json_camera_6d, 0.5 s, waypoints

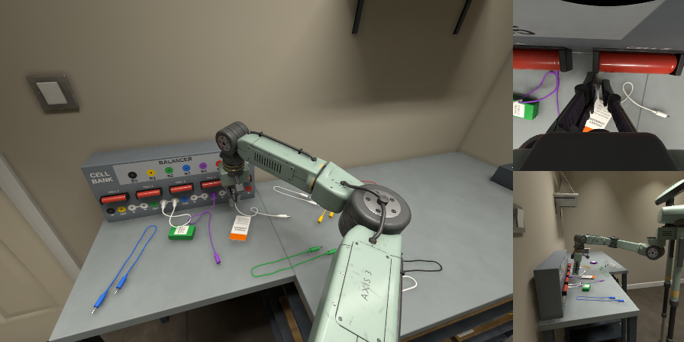R -75 93 726, -6 73 68, 96 -15 25, 10. Base. Camera 518, 0 -85 -53
{"arm": {"position": [-0.075, 0.093, 0.726], "rotation": [-0.285, -0.665, 0.691, 0.957, -0.153, 0.248], "gripper": 0.010}, "base": [0.000, 0.000, 0.000]}

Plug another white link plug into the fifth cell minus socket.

{"arm": {"position": [-0.079, 0.082, 0.737], "rotation": [-0.275, -0.773, 0.572, 0.956, -0.156, 0.248], "gripper": 0.000}, "base": [0.000, 0.000, 0.000]}
